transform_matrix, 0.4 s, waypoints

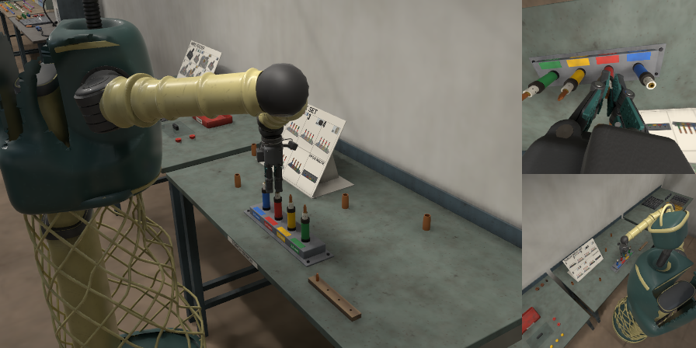R 525 -105 155, 0 0 -100, 5 100 0, 8. Base. Camera 253 -1682 957, 13 89 -43, 98 -17 -5
matrix: -0.999 0.052 -0.004 0.525 0.052 0.999 -0.002 -0.105 0.004 -0.002 -1.000 0.155; gripper: 0.008
base: 0.000 0.000 0.000

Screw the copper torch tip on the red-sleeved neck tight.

matrix: -0.952 0.307 -0.005 0.526 0.307 0.952 0.001 -0.102 0.005 -0.001 -1.000 0.155; gripper: 0.000
